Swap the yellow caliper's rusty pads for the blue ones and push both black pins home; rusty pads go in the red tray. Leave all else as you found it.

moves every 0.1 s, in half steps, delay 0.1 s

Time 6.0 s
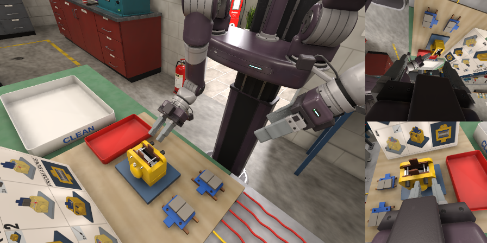C541 R481620358444557441427500569030e513518383 L555573329447581525440485421094e592464343

R490510487
R493506494
hold
hold
R501500502500500500470
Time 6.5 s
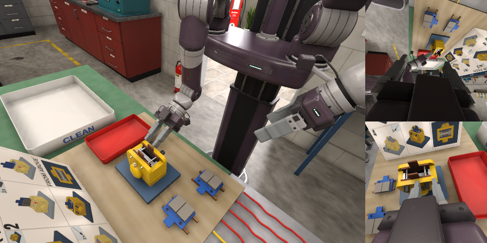C541 R479623355444558441427500568030e511520383 L555573329447581525440485421094e592464343

hold
R499498503
hold
hold
hold
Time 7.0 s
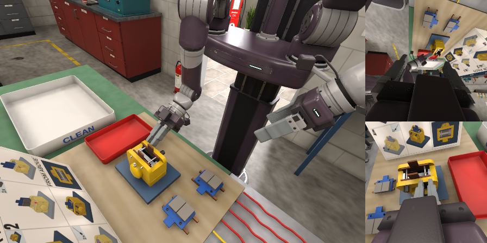C541 R479623355444558441427499568012e511520383 L555573329447581525440485421094e592464343

hold
hold
hold
R507498510
R516498521
R532498538
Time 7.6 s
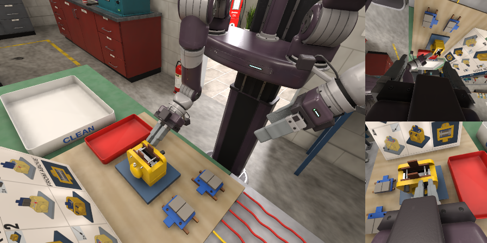C541 R480623356444558441427499568012e511520383 L555573329447581525440485421094e592464343

R547498556
R554498563498500501500
R552500567e552526490
R533504564
R507512560
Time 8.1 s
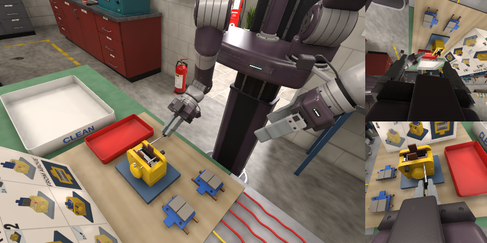C541 R492623369444557440427500568012e522524382 L555573329447581525440485421094e592464343

R472530541501500497500
R444546521503500497500
R434554490503500497500
R438554469503500497500
R452546460505500496500
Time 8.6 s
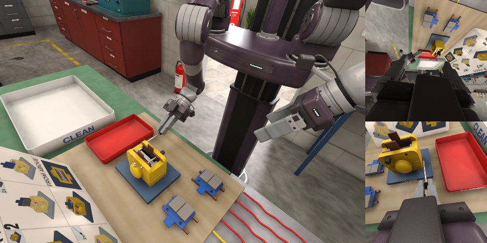C541 R482634375445559441427500569012e504535387 L554573329447581525440485421094e592464343

R466534463
R481520478
R494510492
hold
hold
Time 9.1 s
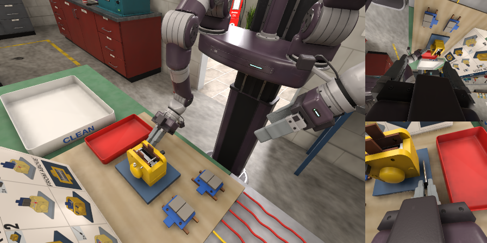C541 R475641369446561442427500568012e501538388 L555573329447581525440485421094e592464343

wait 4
R500498500
hold
hold
hold
R501498502500500500516
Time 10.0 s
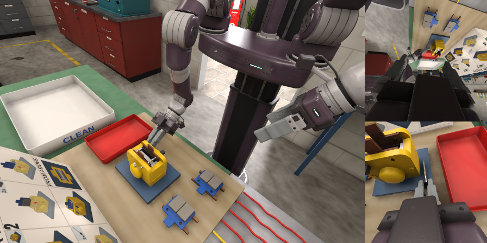C541 R475641368446561442427500568012e501538388 L555573329447581525440485421094e592464343

hold
hold
hold
R502496505
R504488509
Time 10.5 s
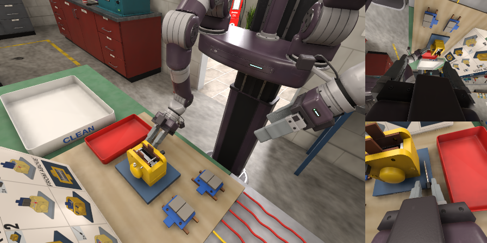C541 R476641368446561442427500568028e501538388 L555573329447581525440485421094e592464343

R505474515500498500500
R502458523500492500500
R488450532500482500500
R470448542500472500500
R458450549500464500500
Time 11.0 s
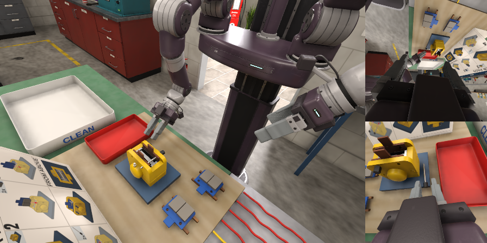C541 R475632374452562438421500561028e495531392 L555573329446581525440485421094e592464343

R454450549497462499500
R462456543497466499500
R474468531500476500500
R486482517501486502500
hold
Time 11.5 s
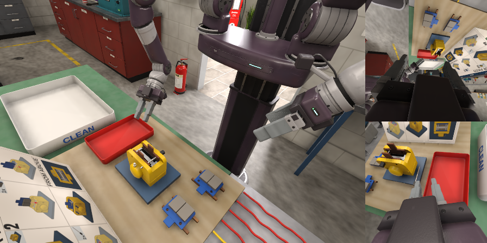C541 R465621385471562427407500537028e469517420 L554573329447581525440485421094e592464343

R501498502500498500500
hold
hold
L501500502
L499512503498504495500
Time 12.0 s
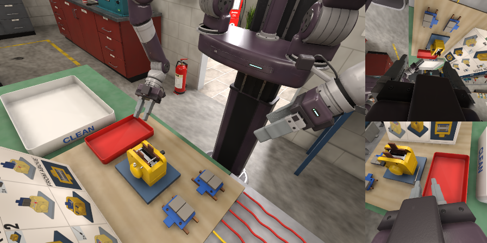C541 R465621385472562427407500536028e468517420 L554573329447581525440485421094e592464343

L495530504492510488500
L491552504485518481500
L486570504479526472500
L484582503472534466500
L478588499462542464500
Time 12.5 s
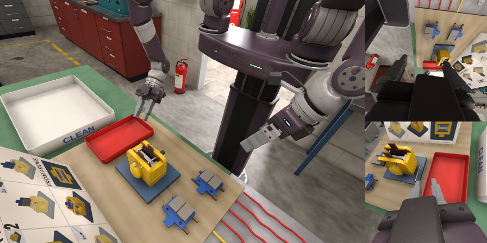C541 R465621385471562427407500536028e468517420 L552587329466591521426487434094e584468340

L468590497451548465500
R501498502 L456584495444554468500
L441572496438560473500
L424556501432564480500e386566573
L407538513432568489500e391568590
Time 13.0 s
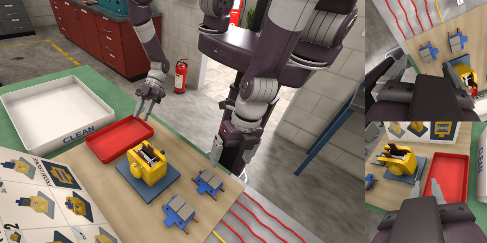C541 R465621385471562427407500536028e468517420 L537611328496597476401493490094e549487350

L395524529434568499500e404570599
L392512548438568508500
L395500564445564514500
L409494576455558518500
L425490577464550518500
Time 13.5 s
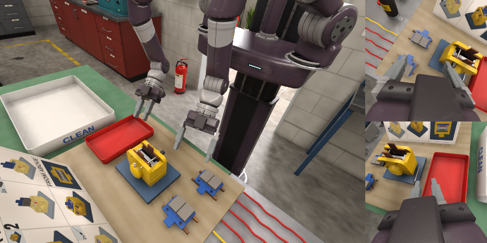C541 R465621385472562427407500536028e468517420 L509614343464571440414499550094e531504378

L443488569472540517500
L464490553482528513500
L483494531491516509500
L494496511
L499498503499502503500
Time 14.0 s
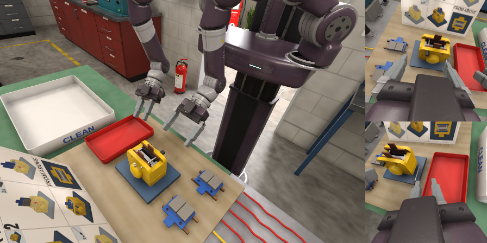C541 R465621385472562427407500536028e468517420 L500613355444558440427500568094e529511390

L502498499
hold
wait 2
L504498500
L506498499
hold
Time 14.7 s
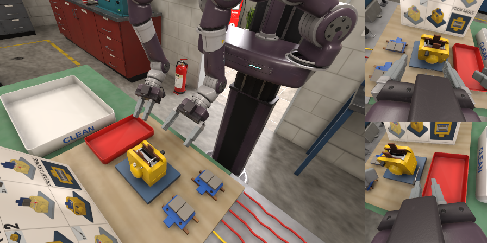C541 R465621385472562427407500536028e468517420 L500612355444557440427500568094e529511390

hold
hold
L495506494500500500460
L485514485500500500460
L473524475500500500460
L466530467500500500466
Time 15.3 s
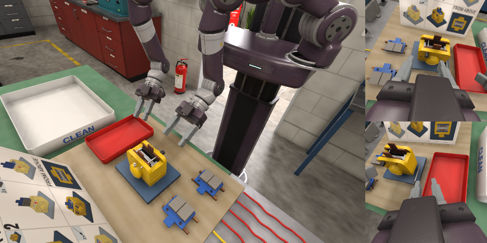C541 R465621385472562427407500536028e468517420 L498615352444557440427500568054e528512388

L469530470
L476524476
L486516484
L496508491
L498500496
